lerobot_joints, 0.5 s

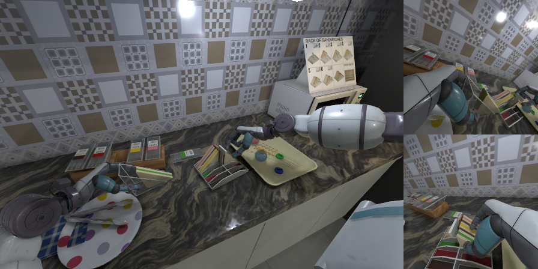R joints 91 97 -93 110 126 -23 4, 575 -488 105, 10 64 -76, 99 -14 0, 22, tips 22 29 153, 23 88 155, 9 55 90. L joints 45 27 -30 118 60 -58 54, 622 -68 142, -20 -84 -51, -97 22 2, 52, tips 22 -22 153, 30 -93 155, 6 -94 154. Torso joints 500. Base. Head -34 35. Camera 176 -50 595, 68 -46 -57, -56 -83 0
{"right_j1.pos": 91.0, "right_j2.pos": 97.0, "right_j3.pos": -92.7, "right_j4.pos": 109.6, "right_j5.pos": 125.9, "right_j6.pos": -22.8, "right_j7.pos": 3.9, "right_grip.pos": 18, "right_thumb_x.pos": 21.5, "right_thumb_y.pos": 29.2, "right_thumb_z.pos": 153.3, "right_index_x.pos": 22.5, "right_index_y.pos": 87.6, "right_index_z.pos": 154.9, "right_middle_x.pos": 8.7, "right_middle_y.pos": 54.9, "right_middle_z.pos": 89.6, "left_j1.pos": 44.6, "left_j2.pos": 26.9, "left_j3.pos": -29.6, "left_j4.pos": 117.9, "left_j5.pos": 59.7, "left_j6.pos": -58.2, "left_j7.pos": 53.5, "left_grip.pos": 43, "left_thumb_x.pos": 22.0, "left_thumb_y.pos": -21.9, "left_thumb_z.pos": 153.3, "left_index_x.pos": 30.0, "left_index_y.pos": -93.5, "left_index_z.pos": 154.6, "left_middle_x.pos": 6.4, "left_middle_y.pos": -94.2, "left_middle_z.pos": 154.3, "t1.pos": 499.8, "forward.pos": 0.0, "left.pos": 0.0, "turn_left.pos": 0.0, "pan.pos": -34.3, "tilt.pos": 34.8}

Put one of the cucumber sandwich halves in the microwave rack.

{"right_j1.pos": 94.3, "right_j2.pos": 99.3, "right_j3.pos": -87.4, "right_j4.pos": 115.8, "right_j5.pos": 114.9, "right_j6.pos": -26.9, "right_j7.pos": 21.5, "right_grip.pos": 18, "right_thumb_x.pos": 21.7, "right_thumb_y.pos": 29.2, "right_thumb_z.pos": 153.4, "right_index_x.pos": 22.5, "right_index_y.pos": 87.2, "right_index_z.pos": 155.0, "right_middle_x.pos": 8.8, "right_middle_y.pos": 54.9, "right_middle_z.pos": 92.4, "left_j1.pos": 44.7, "left_j2.pos": 26.9, "left_j3.pos": -29.6, "left_j4.pos": 117.9, "left_j5.pos": 59.8, "left_j6.pos": -58.2, "left_j7.pos": 53.5, "left_grip.pos": 31, "left_thumb_x.pos": 26.1, "left_thumb_y.pos": -60.8, "left_thumb_z.pos": 142.3, "left_index_x.pos": 29.4, "left_index_y.pos": -67.5, "left_index_z.pos": 148.5, "left_middle_x.pos": 6.7, "left_middle_y.pos": -81.1, "left_middle_z.pos": 151.2, "t1.pos": 499.8, "forward.pos": -0.1, "left.pos": 0.0, "turn_left.pos": 0.0, "pan.pos": -34.3, "tilt.pos": 34.8}
